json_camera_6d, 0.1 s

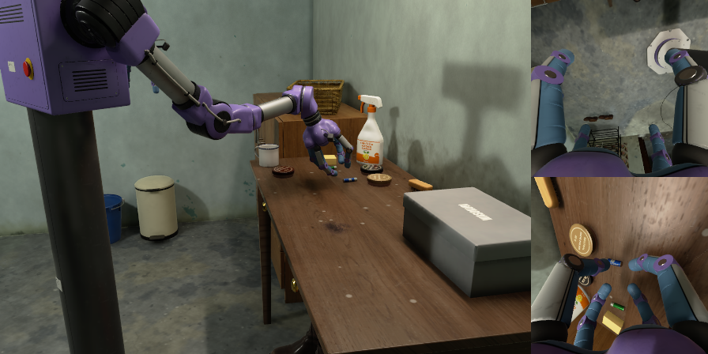R 248 -39 1619, 48 80 37, -76 18 62, 54, tips 0 -37 179, 36 0 179, 0 37 179, -37 0 179. L -467 -337 1753, 2 95 30, 68 20 -70, 195, tips 0 110 179, 110 0 179, 0 -110 179, -110 0 179. Camera 516, -2 -95 -30
{"right": {"position": [0.248, -0.039, 1.619], "rotation": [-0.430, 0.577, -0.694, -0.764, 0.176, 0.620], "gripper": 0.054, "thumb": [0.000, -0.037, 0.179], "index": [0.036, 0.000, 0.179], "middle": [0.000, 0.037, 0.179], "ring": [-0.037, 0.000, 0.179]}, "left": {"position": [-0.467, -0.337, 1.753], "rotation": [0.731, -0.221, 0.645, 0.682, 0.203, -0.703], "gripper": 0.195, "thumb": [0.000, 0.110, 0.179], "index": [0.110, 0.000, 0.179], "middle": [0.000, -0.110, 0.179], "ring": [-0.110, 0.000, 0.179]}}

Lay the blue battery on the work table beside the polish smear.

{"right": {"position": [0.248, -0.039, 1.619], "rotation": [-0.431, 0.578, -0.693, -0.764, 0.176, 0.621], "gripper": 0.054, "thumb": [0.000, -0.036, 0.179], "index": [0.037, 0.000, 0.179], "middle": [0.000, 0.037, 0.179], "ring": [-0.037, 0.000, 0.179]}, "left": {"position": [-0.467, -0.337, 1.753], "rotation": [0.731, -0.221, 0.646, 0.682, 0.203, -0.703], "gripper": 0.195, "thumb": [0.000, 0.110, 0.179], "index": [0.110, 0.000, 0.179], "middle": [0.000, -0.110, 0.179], "ring": [-0.110, 0.000, 0.179]}}
